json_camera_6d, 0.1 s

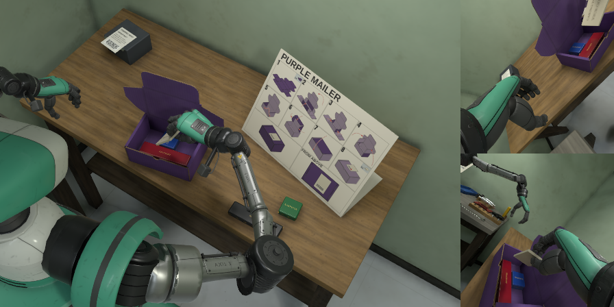R -152 -55 1377, -48 14 87, -66 -71 -25, 1, tips 16 39 123, 23 56 124, 7 55 124, -10 43 56, -22 42 51. L -482 -130 1455, 1 54 84, -73 58 -36, 49, tips 15 -15 124, 21 -79 125, 4 -80 125, -12 -79 122, -27 -82 109. Base. Camera 2103, 0 -54 -84
{"right": {"position": [-0.152, -0.055, 1.377], "rotation": [-0.579, 0.694, -0.428, -0.659, -0.708, -0.254], "gripper": 0.001, "thumb": [0.016, 0.039, 0.123], "index": [0.023, 0.056, 0.124], "middle": [0.007, 0.055, 0.124], "ring": [-0.010, 0.043, 0.056], "little": [-0.022, 0.042, 0.051]}, "left": {"position": [-0.482, -0.130, 1.455], "rotation": [0.681, 0.612, -0.401, -0.732, 0.576, -0.364], "gripper": 0.049, "thumb": [0.015, -0.015, 0.124], "index": [0.021, -0.079, 0.125], "middle": [0.004, -0.080, 0.125], "ring": [-0.012, -0.079, 0.122], "little": [-0.027, -0.082, 0.109]}, "base": [0.000, 0.000, 0.000]}

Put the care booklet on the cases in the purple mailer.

{"right": {"position": [-0.197, -0.075, 1.395], "rotation": [-0.468, 0.748, -0.470, -0.715, -0.633, -0.295], "gripper": 0.000, "thumb": [0.018, 0.053, 0.119], "index": [0.022, 0.048, 0.122], "middle": [0.005, 0.047, 0.121], "ring": [-0.010, 0.043, 0.056], "little": [-0.022, 0.042, 0.051]}, "left": {"position": [-0.482, -0.130, 1.455], "rotation": [0.681, 0.612, -0.402, -0.732, 0.576, -0.363], "gripper": 0.049, "thumb": [0.015, -0.015, 0.124], "index": [0.021, -0.079, 0.125], "middle": [0.004, -0.080, 0.125], "ring": [-0.012, -0.080, 0.122], "little": [-0.027, -0.082, 0.109]}, "base": [0.000, 0.000, 0.000]}
